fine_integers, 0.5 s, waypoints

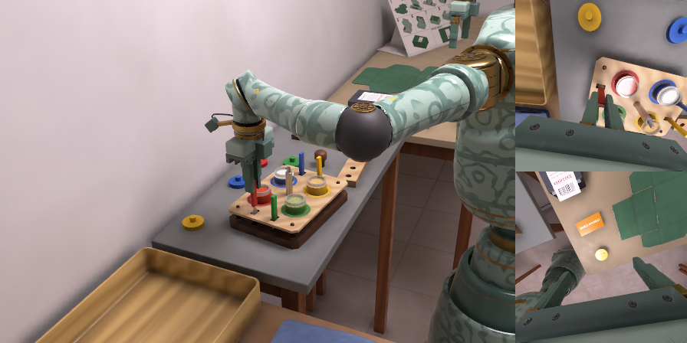R 382 -400 224, 0 -1 -100, 14 -99 1, 110. L 399 526 117, 0 0 -100, 14 -99 0, 13. Base. Camera -338 1256 705, 62 -63 -47, -73 -68 -5
38243,-40017,22406,31281,2257,-3,11000,39895,52617,11690,-31299,-2257,-8,1280,0,0,0

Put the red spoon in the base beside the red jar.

38306,-39986,22306,31276,2285,28,11000,39832,52626,9551,-31302,-2249,-21,680,5,10,-6
